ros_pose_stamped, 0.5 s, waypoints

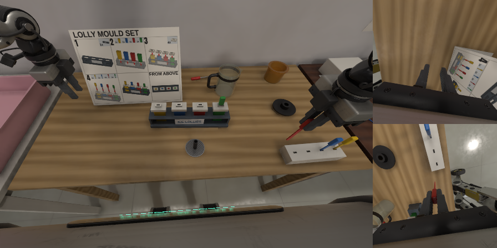R 303 -348 200, 0 0 -100, -100 0 0, 11. L 500 356 171, 0 0 -100, 100 -5 0, 28. Base. Head -4 57. Camera 110 -5 529, 54 -3 -84, -6 -100 0
right_pose: {position: {x: 0.3029, y: -0.3483, z: 0.1996}, orientation: {x: 0.707, y: -0.707, z: 0.002, w: 0.001}}
right_gripper: {position: 0.0112}
left_pose: {position: {x: 0.5002, y: 0.3556, z: 0.1711}, orientation: {x: 0.725, y: 0.689, z: -0.001, w: 0.002}}
left_gripper: {position: 0.0279}
base: {forward: 0.0000, left: 0.0000, turn_left: 0.000}
head: {pan: -0.064, tilt: 0.994}

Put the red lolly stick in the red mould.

right_pose: {position: {x: 0.3889, y: -0.1713, z: 0.2375}, orientation: {x: 0.694, y: -0.720, z: -0.002, w: 0.000}}
right_gripper: {position: 0.0002}
left_pose: {position: {x: 0.5004, y: 0.3557, z: 0.1711}, orientation: {x: 0.725, y: 0.689, z: -0.001, w: 0.002}}
base: {forward: 0.0001, left: 0.0000, turn_left: 0.000}
